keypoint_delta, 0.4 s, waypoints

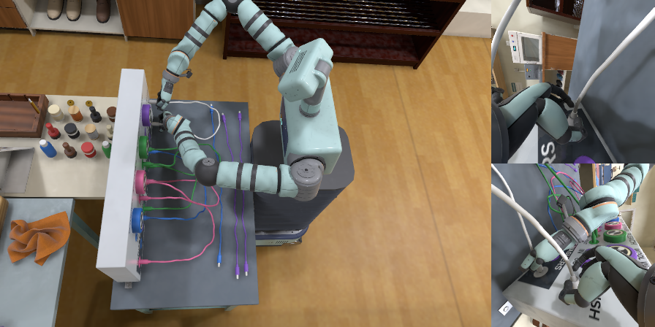R -198 1221 823, -57 82 -3, 5 0 -100, 11, tips 15 22 90, 16 56 92, 6 36 58. L -197 1334 793, -58 82 -3, 5 0 -100, 12, tips 14 -22 90, 15 -57 92, 5 -36 61. Base. Camera 1382, 11 90 43, 99 -12 0

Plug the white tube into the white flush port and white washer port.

R501498501500500493499500506t500505500i499495500m500500503 L501499499499501506500501492t500495500i499505500m500500501 B500500500
